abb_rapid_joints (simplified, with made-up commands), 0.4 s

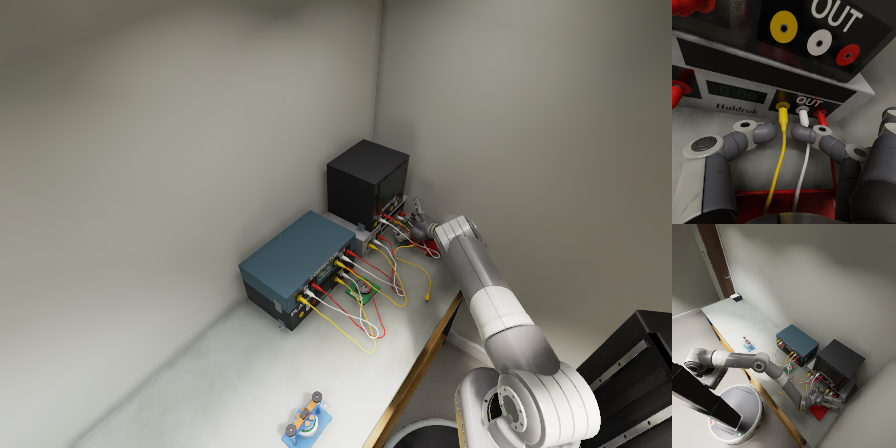R joints 73 84 -31 60 112 64 -74, 250 -847 41, 63 -63 -45, -55 -77 31, 17, tips 0 -21 158, 30 124 157, 0 19 160, -30 123 159. Torso joints 822. Base. Camera 379 271 1017, 10 -74 -67, -99 -13 -1
MoveAbsJ [72.7,83.9,-30.9,60.2,112.2,64.4,-73.8], v10, fine, tool0;
g_MoveTo 17.0;
Set_thumb [0.0,-21.3,158.3];
Set_index [30.3,124.1,157.4];
Set_middle [0.0,19.0,160.4];
Set_ring [-30.3,122.6,158.9];
Set_torso [822.0];
Set_base [0.0,0.0,0.0];

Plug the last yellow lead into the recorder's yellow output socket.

MoveAbsJ [72.6,83.7,-30.9,60.6,112.2,64.4,-73.9], v10, fine, tool0;
g_MoveTo 6.4;
Set_thumb [0.0,-16.3,158.4];
Set_index [30.3,124.4,157.1];
Set_middle [0.0,13.0,160.5];
Set_ring [-30.3,124.6,156.9];
